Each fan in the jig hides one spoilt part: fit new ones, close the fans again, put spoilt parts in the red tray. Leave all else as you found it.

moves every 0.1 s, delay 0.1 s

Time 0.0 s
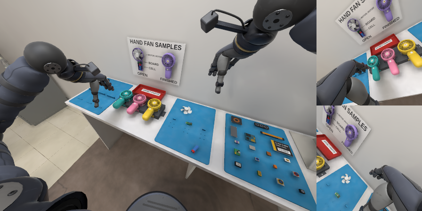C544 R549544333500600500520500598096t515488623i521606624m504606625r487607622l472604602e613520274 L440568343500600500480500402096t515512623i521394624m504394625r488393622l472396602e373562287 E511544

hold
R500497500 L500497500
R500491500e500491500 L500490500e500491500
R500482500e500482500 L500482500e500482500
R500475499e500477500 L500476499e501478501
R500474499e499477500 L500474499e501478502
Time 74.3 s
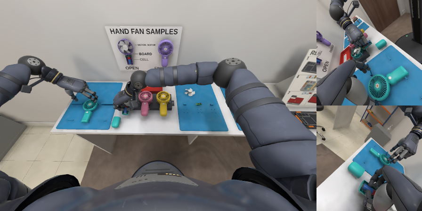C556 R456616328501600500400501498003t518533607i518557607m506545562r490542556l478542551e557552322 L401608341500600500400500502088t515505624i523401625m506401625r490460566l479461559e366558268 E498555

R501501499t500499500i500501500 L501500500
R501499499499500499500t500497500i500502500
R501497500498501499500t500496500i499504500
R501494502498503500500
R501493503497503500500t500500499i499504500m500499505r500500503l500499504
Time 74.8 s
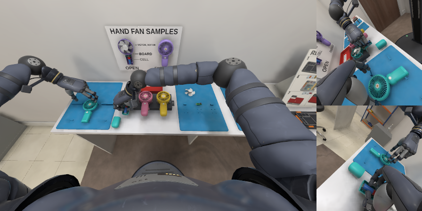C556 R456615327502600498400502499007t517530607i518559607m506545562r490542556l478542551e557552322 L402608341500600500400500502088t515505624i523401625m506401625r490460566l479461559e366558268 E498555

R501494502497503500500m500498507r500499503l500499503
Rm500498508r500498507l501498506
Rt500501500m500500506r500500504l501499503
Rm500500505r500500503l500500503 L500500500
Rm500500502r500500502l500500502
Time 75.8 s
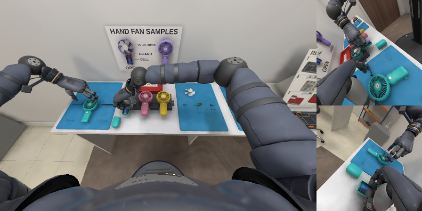C556 R456613328501600495400501503001t518535607i518559608m506543574r490540566l479539560e558552322 L402608341500600500400500502088t515505624i523401625m506401625r490460566l479461559e366558268 E498555

Rt500501500
Rt500502500
Rt500500499i500498499r500500499l500500499
Rt500501500i500499500r501500500
R500503500t500501499i500498499r500500499
R500507500t500501500i500501500r500500501
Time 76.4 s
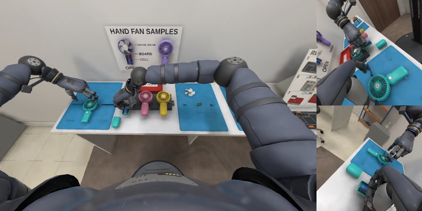C556 R456613328501600495400501503000t518537606i519556608m506543574r490540566l479539559e558552322 L402608341500600500400500502088t515505624i523401625m506401625r490460566l479461559e366558268 E498555

R500509500l500500501
R501509500i500501501
R501511499t500501500i500498500
R500514499t500503499i500496499m500500498r500500497l501501498
Rm500500497 L499501500
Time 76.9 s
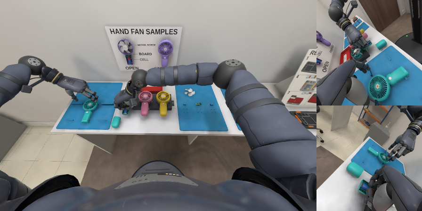C556 R456616329501600495400501503000t517537605i519555606m506543574r490540566l479539560e557554323 L402608341500600501400500502088t515505624i523401625m506401625r490460566l479461559e366558268 E498555

Rm500500497r500500497l501500497
Rm500500497r500500497l500500497
L499500501
Rt500503500i500498500 L499501501
R500506500t500501500i500499500m500500501r500500501l500500501 L499507501500499499500
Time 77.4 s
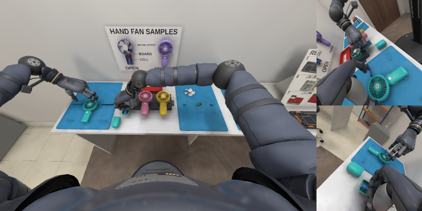C556 R456616329500600495400501503000t517536604i519555606m506543570r490540562l479539556e557554323 L401608341500600501400500502088t515505624i523401625m506401625r490460566l479461559e366558268 E498555

R500503500t500499500i500501500r500500502 L499514501501498499500
R500501500t500498500i500502500 L499518501501498499500e499500496
R500500499t500496501i500504501 L500520500
R501498500t500495501i499505501 L501517501
R501496500t500493501i498512501m500500502r500500501l501500501 L501514500
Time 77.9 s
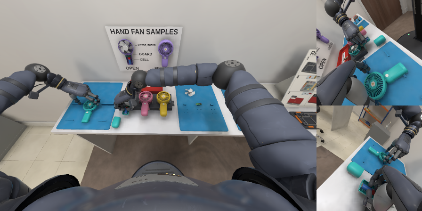C556 R456616328501600495400501503003t517532605i519558606m506543571r490540563l478539557e557554322 L402617341501600501400501500088t515505624i523401625m506401625r490460566l479461559e366560267 E498555

R501488500t500494501i498513501r500500502l500500502 L501507500
R500480500i499508501m500500502
R500469500i500502501m500500502r500500502l500500502
R500464500e501479501
R500468500i500499500
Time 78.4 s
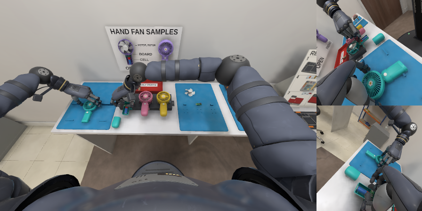C556 R456606328501600495400501503015t518526606i517569608m506543574r490540566l478539559e558550322 L402619341501600502400501500088t515505624i523401625m506402625r490460566l479461559e367561267 E498555

R501478500
R500489500
R500496500 Lm501499500
hold
hold
R511500500500502500500 Lt500495500i500505500m500505500
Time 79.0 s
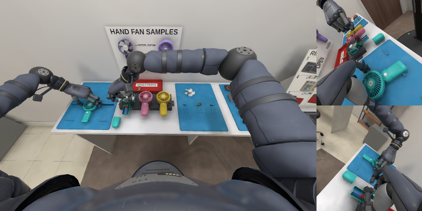C556 R456598328501600495400501503015t518526606i517568608m506543574r490540566l479539560e559544322 L402619341501600502400501500088t515505624i523401625m506402625r490460566l479461559e367561267 E498555

R523500499500504500500
R537499498500506500500e538493495 Lt500495500
R547499498500508500500e546491492 Lt500495500i500504500m500505500e500500499
R552498498501509500500e551493488 L500499500t500495500i500504500m500505500
R554498497501509500500e554493483 Lt500495500i500504500m500505500
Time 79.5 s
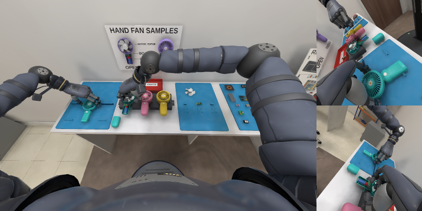C556 R471597327501600495401501511015t518526606i517568608m506543574r490540566l479539560e573541320 L402618341501600501400501500076t515499624i523407626m506408625r490460566l479461559e367561267 E498555

R555500496500509500500e552497479 L499501499t500497500i500501500m500501500
R555499497500509499500e550497475 Lt500490501i500503501m500504500r500500498l500500499
R555498498501509499500e551497470 Lt500483500i500506500m500507499r500500497l500500497
R555499497501509500500e550500465 L501500500t500482500i500508500m500508499
R555498497501509500500 Li500509500m500509499r500500497
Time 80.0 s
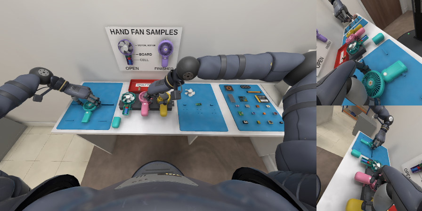C556 R503597326500600497405501530015t518526606i517568608m506543574r490540566l479539560e607540303 L401619341501600501400501500071t515495625i524409626m506410625r491460564l479461557e367561267 E498555

R555499497500509499500 Lt501482499i499510500m500510499r500500497l501499498
R555499498500509499500 L500499500l501499498
R554498498500509499500 L500497500r499500497l501499498
R555498497501509499500 L500490500l500500498
R555499497501509500500 L500483500r500500497l500500498
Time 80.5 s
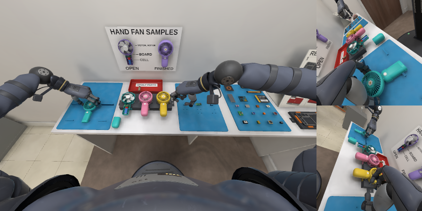C556 R530596324500600498410500544015t518526606i517568608m506543574r490540566l479539560e625542283 L402619341501600501400501500068t515493625i523411625m507411625r490460561l479460554e367561267 E498555

R553499497500509500500 L500475500499502500500
R548499497500509499500 L500471500r500499498l500499498
R537499498500507499500 L500475501499502500500
R525500499500504500500 L500482500
R512500500 L500491500r500499499
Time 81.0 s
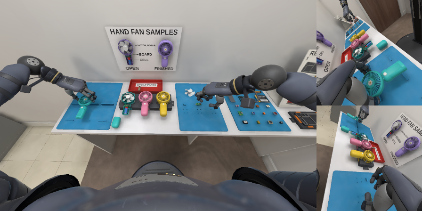C556 R555596322499600500419500558015t518526606i517568608m506543574r490540566l479539560e635545257 L401606341501600500400501502067t515493625i523411625m506411625r490459557l478459552e366558268 E498555

hold
R500500501500500499500
Lr499499499
hold
L502499500
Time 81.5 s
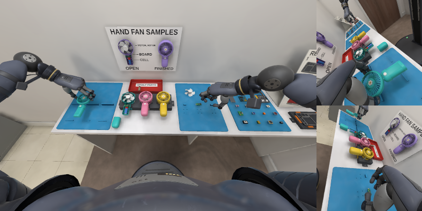C556 R559596322500600500419500559015t518526606i517568608m506543574r490540566l479539560e636546254 L402604341501600500400501503067t515493625i523411625m506411625r490458556l478459551e366557268 E498555

L507493501
L515487502
L530489504
L544494506
L553497508e509500519
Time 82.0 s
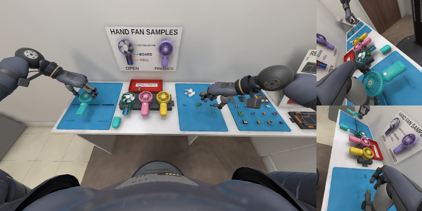C556 R559596323500600500419500559015t518526606i517568608m506543574r490540566l479539560e636546254 L409600342501600500400501503067t515493625i523411625m506411625r490458556l478459551e367557270 E498555

L555498508500499501500e512500524
L555499508
L555499507
L555499508
L553501507
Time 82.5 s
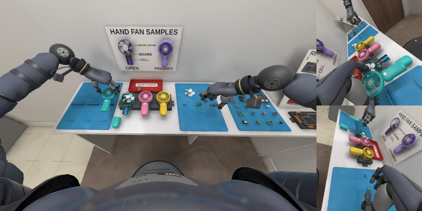C556 R559596322500600500419500559015t518526606i517568608m506543574r490540566l479539560e636546254 L438599346500600500400500502067t515493625i523411625m506411625r490458556l478459551e374559282 E498555

L541510505e517505520
L527519504
L512521502
L503517500
L499512500
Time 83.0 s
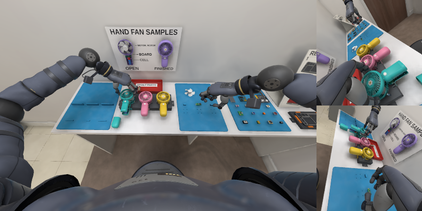C556 R559596322500600500419500559015t518526606i517568608m506543574r490540566l479539560e636546254 L457606348500600500400500502067t515493625i523411625m506411625r490458556l478459551e382563292 E498555

L500508500
L500505500
hold
hold
Lt500490500i500505500m500505500
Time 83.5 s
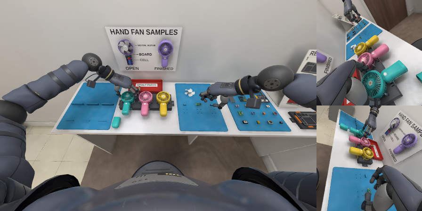C556 R559596323500600500419500559015t518526606i517568608m506543574r490540566l479539560e636546254 L457609348500600500400500502072t515496624i524410625m506410625r490458556l478459551e383565291 E498555

L500502500t500499500i500501500m500501500
L500501500t500501500i500499500m500499500
L500500498t500502500i500498500m500498500
L500499491
L500498483
R500499499 L500498473500501500500
L500499467r500501501l500501501
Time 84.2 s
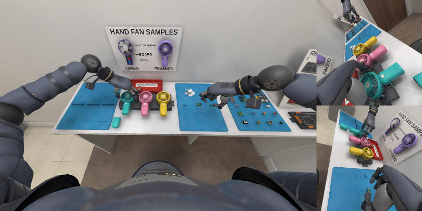C556 R559596322500600500419500559015t518526606i517568608m506543574r490540566l479539560e636546254 L457609344500600500400500502076t515499624i524408625m506408625r490458556l478459551e381565289 E498555

L500501471r501503503l500501504
L500501480t500499500r500501506l500501503e491496489
L500501490i500501500r500501505l501501506
hold
Lr500500502l501501504
